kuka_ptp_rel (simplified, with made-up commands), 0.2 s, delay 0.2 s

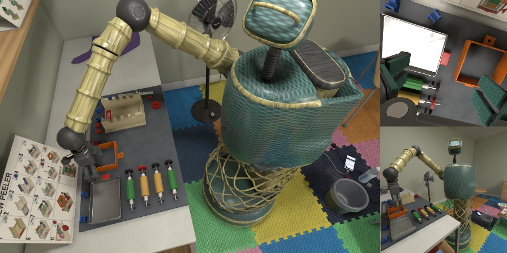R joints 130 2 37 88 -35 -55 46, 780 66 151, -1 0 -100, 1 -100 0, 112. Torso joints 554. Base. Camera 434 568 1012, -9 -58 -81, -98 20 -4

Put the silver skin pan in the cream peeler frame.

PTP_REL {A1 -1.66, A2 -0.58, A3 -0.88, A4 -0.02, A5 -0.55, A6 1.84, A7 0.23}
GRIP(46.5)
